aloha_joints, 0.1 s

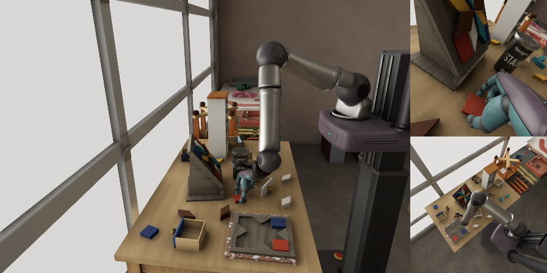R joints -14 68 23 102 90 -60 7, 485 121 18, 25 5 -97, 22 -98 0, 26, tips 15 16 124, 15 72 125, 6 44 73, -10 41 65, -22 39 58. Torso joints 807. Base. Camera 547 1082 628, 6 -93 -35, -100 -5 -4
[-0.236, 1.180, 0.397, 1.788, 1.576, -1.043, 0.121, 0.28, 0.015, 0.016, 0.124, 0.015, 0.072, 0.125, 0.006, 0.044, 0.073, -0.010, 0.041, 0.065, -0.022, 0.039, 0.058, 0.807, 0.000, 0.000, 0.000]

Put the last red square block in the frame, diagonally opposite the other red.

[-0.232, 1.158, 0.403, 1.804, 1.579, -1.043, 0.116, 0.11, 0.016, 0.027, 0.123, 0.016, 0.061, 0.123, 0.006, 0.044, 0.070, -0.010, 0.041, 0.062, -0.021, 0.040, 0.056, 0.807, 0.000, 0.000, 0.000]
